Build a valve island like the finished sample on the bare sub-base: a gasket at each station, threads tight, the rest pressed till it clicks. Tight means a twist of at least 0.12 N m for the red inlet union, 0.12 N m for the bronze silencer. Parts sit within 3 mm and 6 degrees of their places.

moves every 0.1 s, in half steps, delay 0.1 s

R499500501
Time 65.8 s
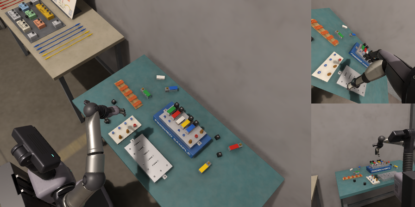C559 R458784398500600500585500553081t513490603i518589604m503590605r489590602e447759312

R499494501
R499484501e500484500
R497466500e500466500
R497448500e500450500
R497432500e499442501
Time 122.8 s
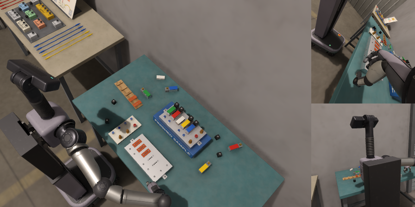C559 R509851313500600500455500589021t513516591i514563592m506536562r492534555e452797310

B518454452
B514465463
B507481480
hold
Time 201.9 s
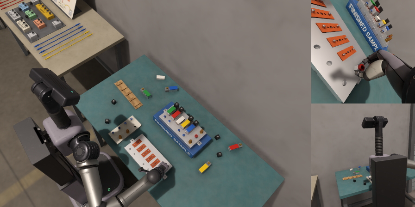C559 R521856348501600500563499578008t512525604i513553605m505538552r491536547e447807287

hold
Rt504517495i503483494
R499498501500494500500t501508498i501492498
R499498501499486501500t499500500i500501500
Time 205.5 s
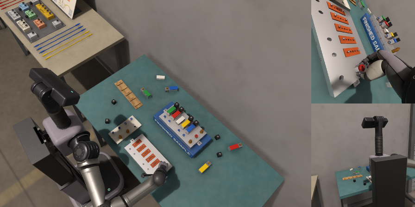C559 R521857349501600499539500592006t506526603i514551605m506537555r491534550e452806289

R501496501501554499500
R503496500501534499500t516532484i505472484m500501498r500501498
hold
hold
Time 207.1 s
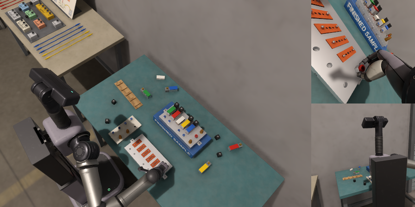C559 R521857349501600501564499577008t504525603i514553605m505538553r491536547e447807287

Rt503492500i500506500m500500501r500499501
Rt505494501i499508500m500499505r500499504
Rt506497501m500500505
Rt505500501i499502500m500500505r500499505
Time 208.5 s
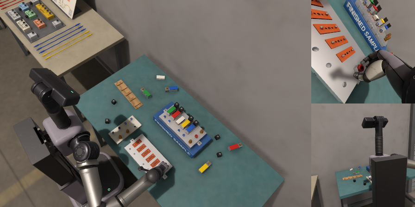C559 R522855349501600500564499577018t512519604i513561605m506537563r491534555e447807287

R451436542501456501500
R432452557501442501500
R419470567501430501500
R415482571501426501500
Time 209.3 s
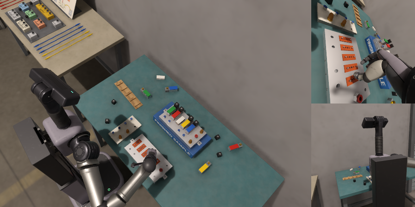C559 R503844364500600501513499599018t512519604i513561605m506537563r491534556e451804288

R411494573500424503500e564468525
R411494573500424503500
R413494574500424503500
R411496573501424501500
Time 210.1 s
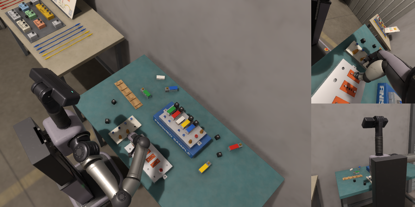C559 R475842388498600501433499575018t512519604i513561605m506537563r491534556e478785304

R414508570500426500500
R419518567500430500500e572450636
R433530552501446501500e554474615
R451538536501462501500
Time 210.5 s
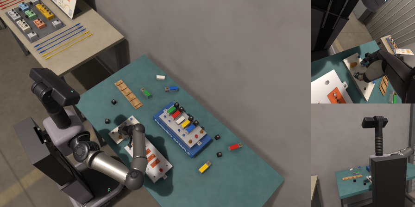C559 R465843397499600500412499548018t512519604i513561605m506537563r491534556e488776319

R471532522501478501500
hold
R493508504
hold
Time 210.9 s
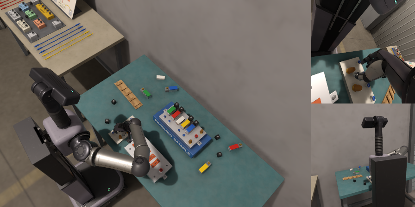C559 R459848401498600500405498533018t512519604i513561605m506537563r491534556e493775330

hold
hold
R497514500500502497500t501503500i500498500
R497528500t501513498i501488498m500500498r500500498
R497546500t501504500i500497500m500500499r500500499
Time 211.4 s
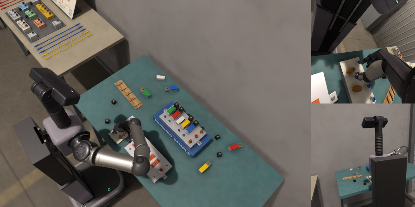C559 R459849402498600500405499532016t512520604i513560605m506537563r491534556e493776331

R499554501500500497500t501514496i501487496m500500498r500500498
R499552501t500494501i499505501m500500501r500500501
R499544501
Rt499490502i499508502
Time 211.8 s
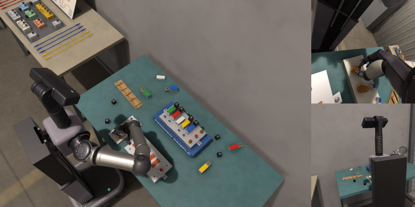C559 R459856402500600500405500532006t513526603i513553604m506537561r491534555e495778334

R497516500t500495501
Rt500498500
hold
R499500501
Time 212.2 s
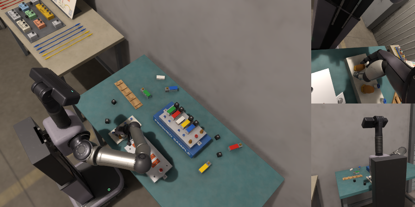C559 R459859401500600500405500532016t513519605i512559605m506537562r491534555e495779335

hold
Rt500504500i500496500
Rt500505500
Ri500495500
Rt500504500i501495500
Rt500504500i501495500
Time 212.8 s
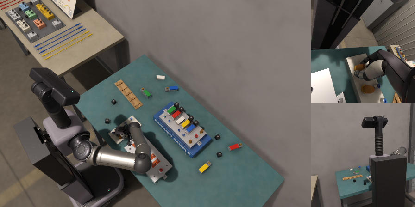C559 R459859402500600500405500532010t513524604i513555605m506537562r491534555e495779335

Ri501495500
Rt500501500i500498500
Rt500505498i500494498m500500499r500500499
Rt501509497i501490496m500500497r500500497
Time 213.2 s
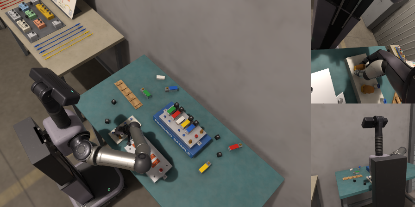C559 R458859402500600500405500532007t513525605i513553606m506537562r491534555e495779335

Rt501511496i502489496
R499496501t501512497m500500497
R499488501m500500497r500500498
R501474499r500500498
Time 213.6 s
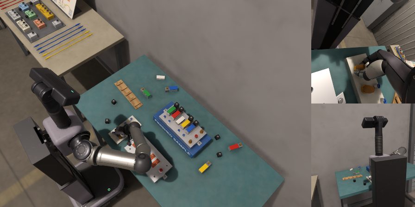C559 R459859402500600500405500532006t513526604i514551605m506537559r491534552e495778335

R510454487500496500500m500500497r500500498
R525438471500490500500
R552438439500480500500m500500497r500501498
R579450409500470500500
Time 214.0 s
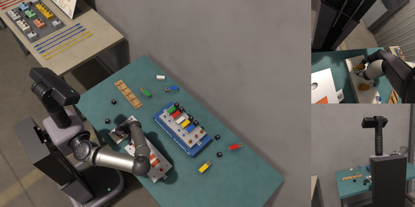C559 R461853399500600500405500530006t513526604i514552605m506537556r491534551e494777331

R599466385500462500500e455526399
R610478373500456500500m500501498r500501498e454534406
R614486369500454500500
R616490367497454500500
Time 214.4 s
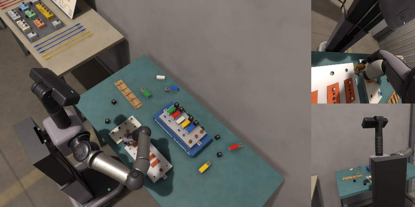C559 R475848383500600501401500512006t513526604i514552605m506537553r491535548e487779316

R614492366497454500500
R616492364497454500500
R616492364497454500500
R614496366497454500500
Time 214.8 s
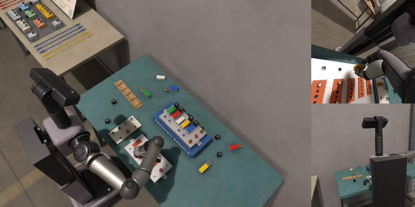C559 R495846360500600501401500485006t513526604i514552605m506538553r491536548e480784306

R606508377497458500500
R591522393497464500500
R565534424496474499500
R540538452
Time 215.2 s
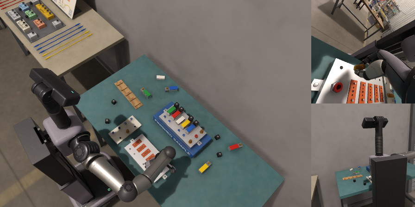C559 R508848344499600501405499468006t513526604i514552605m506538553r491536548e480785305

R519530477497490497500
hold
hold
hold
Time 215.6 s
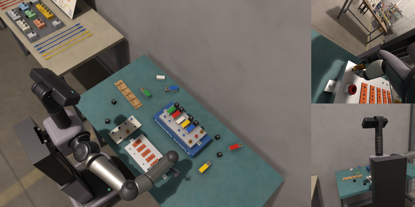C559 R512852340500600500407500462006t513526604i514552605m506538553r491536548e481785306

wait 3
R499500504
hold
R499502504t502511497i501490497r500501499
R499504504
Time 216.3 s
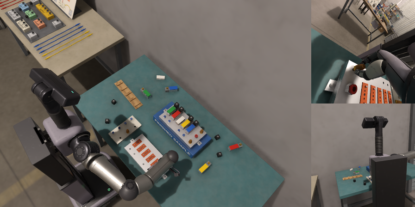C559 R512853340500600500407500462006t513526604i513552605m506538553r491536547e481785307

hold
R499506501
R499506501
R499508501
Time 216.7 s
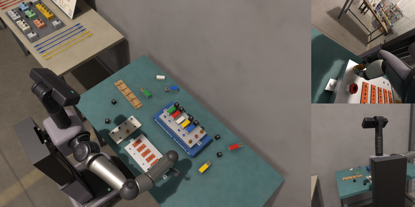C559 R512854340500600500407500462006t514526604i513552605m506538553r491537547e481784307

R499508501
R499508501
hold
hold
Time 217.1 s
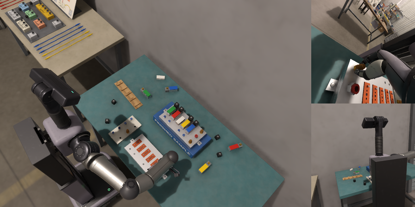C559 R512855340500600500407500462006t514527604i513552605m506538553r491537547e482784307

hold
hold
Re498510496
hold
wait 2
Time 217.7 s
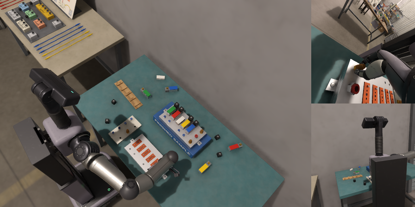C559 R512855340500600500407500462006t514527604i513552605m506538553r491537547e481786307

hold
hold
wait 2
R499502501500524500500t500513496i502487496
R499502501500552500500t501517494i503483494
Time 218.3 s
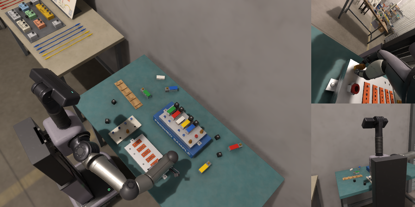C559 R512855340500600500407500462006t514527604i513552605m506538553r491537547e481786307

R499502501500590500500
R500502503501622499500t502518493i503482493
R500502503500642500500
R500502503501654501500
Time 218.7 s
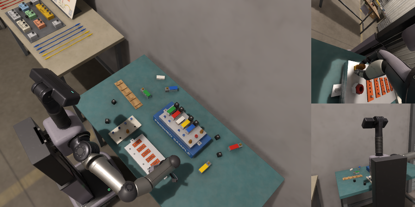C559 R512855340501600500400501496006t513527604i514551605m506538553r491537547e479787304

R500502503501658501500
R501502501501660501500
R501502501501660501500
R501502501501660501500
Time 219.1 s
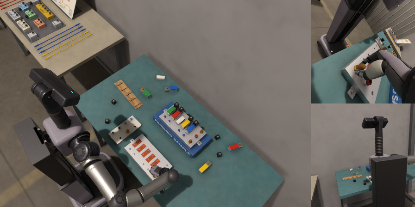C559 R512855340501600499435501576006t513526604i513551605m506538553r491537547e463798292

R501502501503660500500
R501502501503660500500
R503500500503660500500
R503500500503656500500e396502475
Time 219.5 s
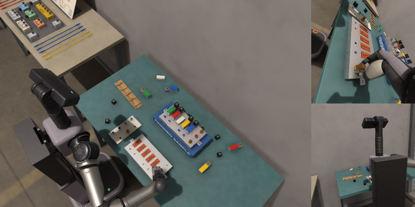C559 R512855340500600499501501600006t513526604i513551605m506538553r491537547e449804287

R501500499501652499500e413510486
R500502500501648499500
R500502500501650499500e462536505
R500502500501654496500
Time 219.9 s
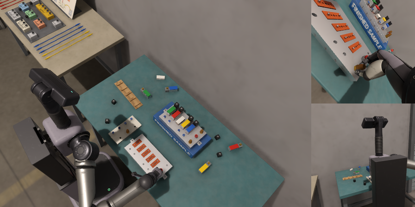C559 R512855340498600498578503562006t513527604i513551605m506538553r491537547e434807284

R500500500501658496500
R500500500500660494500e568538524
R500500500500662494500
R499502501498662496500e644476535
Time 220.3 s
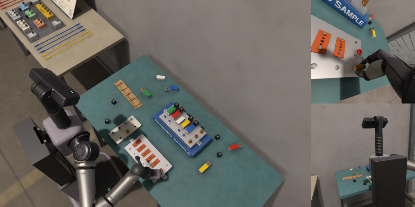C559 R512855340497600500599503487005t512527604i513551605m506538553r491537547e441813287

R499502501497662497500e672422546
R499502501496660499500
R499500499494644497500
R499498499493622499500
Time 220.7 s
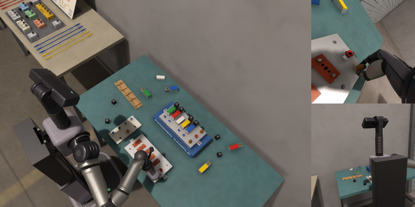C559 R512856340499600503558503419005t511528603i513552605m506538553r491537547e465801294

R497498497493588499500t505516495
hold
hold
R499500499500510500500
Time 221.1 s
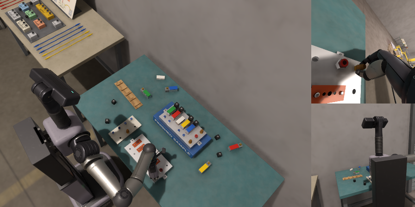C559 R512855340500600500519500402005t512527604i513552605m506538553r491537547e474790300

hold
hold
R499500501500496500500t503517494i502485494
R499500501500486500500t501508498i501493498
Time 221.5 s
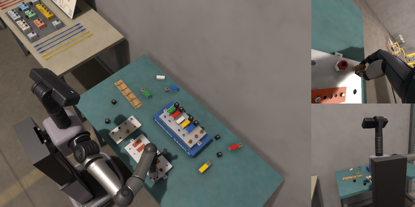C559 R512855340500600500515500401006t512526604i513551605m506538553r491537547e475789300

R499500501500466500500t500499500i500501500
R499502501500442500500t500498500i500502500
R500504503501410501500t500497500i500503500
R499502501501380499500t500496500i500503500
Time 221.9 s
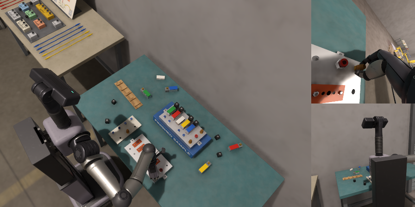C559 R512855340500600500528501404008t513525604i513553605m506538553r491537547e472794298

R499498501501360499500t500496500i500504500m500500502r500499503
R497494497498350496500i500503500m500499506r500498505
R498492496497346494500t500498500m500499507r500498506
R500494494498344493500m500499506r500498506
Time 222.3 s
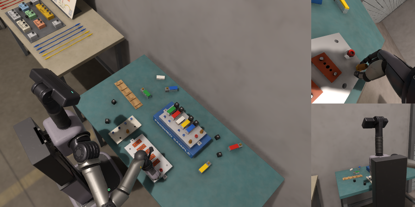C559 R512856341497600502586504449015t512521604i513559605m506537556r491535550e447809288

R500496494498346493500m499500504
R501496496500348494500
R503496497503354494500m499500503
R504494501504362496500i500499500r500500501
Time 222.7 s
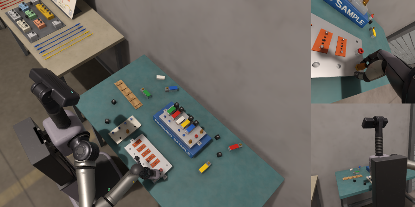C559 R511856340497600499596503527016t512520604i513560606m505536560r491534555e434804283

R506494503504366496500m500501504
R506494506504366496500
R506496506504360496500e570506514
R504496507504352498500m500501503
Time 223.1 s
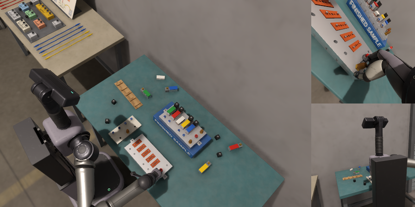C559 R511856339498600499563502578016t512520604i513560606m505536562r491534556e437799283

R502498507504346498500
R500498506503344500500
R497498506503342500500
R499498504501342501500
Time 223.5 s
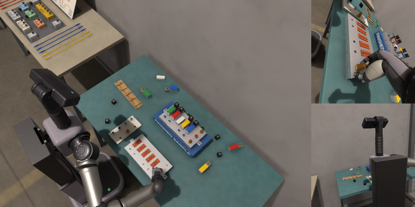C559 R512856339500600500481500598015t512520604i513559606m505536563r491534556e456798288

R499498504500342500500
R499498501500342500500
R499498501500342500500m500500501
R499498501499342501500
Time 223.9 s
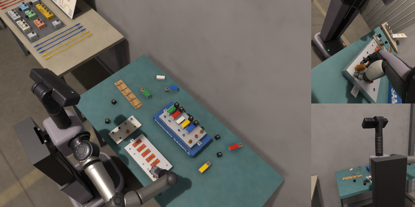C559 R512856340501600500421500562016t512520604i513559606m505537563r491534556e469793295

R499498501499352501500
R499498501499372501500
R499498501499402501500
R499498501500440500500
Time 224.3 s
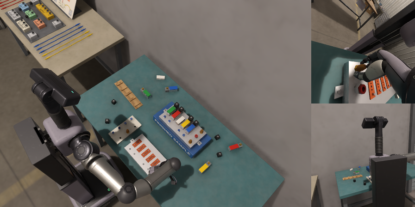C559 R512856340500600500402500481015t512520604i513559606m505536563r491534556e480788306

Rm500501500
R500500500500488500500m500500499
hold
hold
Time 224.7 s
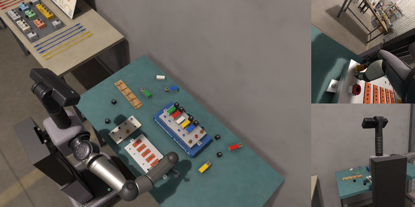C559 R512856340500600500407500463016t512520604i513559606m505537563r491534556e481787306

R499498501
Rt500504500i500494500
R499496504
Rt500504500i500494500
